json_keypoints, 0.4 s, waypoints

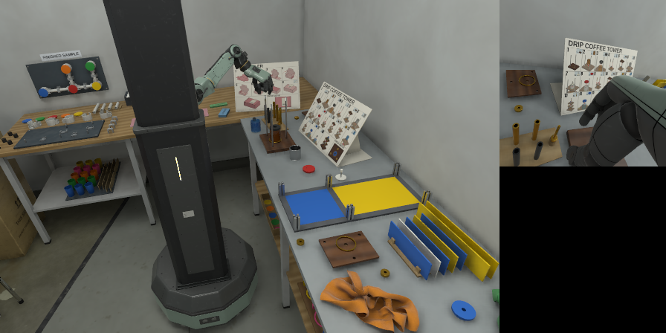R 382 -468 243, 19 -15 -97, -56 -83 2, 23, tips 19 26 149, 20 84 150, 8 52 89, -13 48 80. Base. Camera -1309 -133 885, 83 -11 -54, -17 -98 -7
{"arm": {"points": [359.3, -449.2, 359.8, 394.1, -449.8, 243.0, 370.2, -485.3, 243.9], "thumb": [19.5, 26.1, 148.8], "index": [20.0, 83.7, 150.1], "middle": [7.8, 52.3, 89.3], "ring": [-13.4, 48.2, 79.8]}, "base": [0.0, 0.0, 0.000]}

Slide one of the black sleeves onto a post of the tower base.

{"arm": {"points": [397.9, -461.1, 310.8, 439.2, -466.7, 196.7, 418.5, -498.3, 197.0], "thumb": [18.7, 31.1, 148.4], "index": [20.5, 80.8, 149.6], "middle": [7.8, 52.3, 90.3], "ring": [-13.4, 49.2, 79.8]}, "base": [-0.1, 0.0, 0.000]}
